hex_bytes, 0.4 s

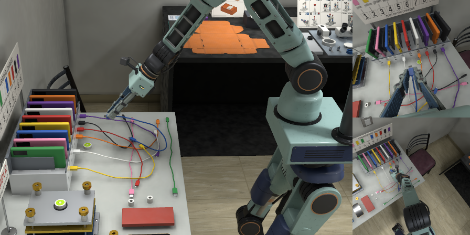R -181 861 1404, -62 79 -4, -9 -1 100, 15. Base. Camera 1041, 2 53 85, 100 -4 0

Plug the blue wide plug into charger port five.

78B825A707EE804814FFF800800800
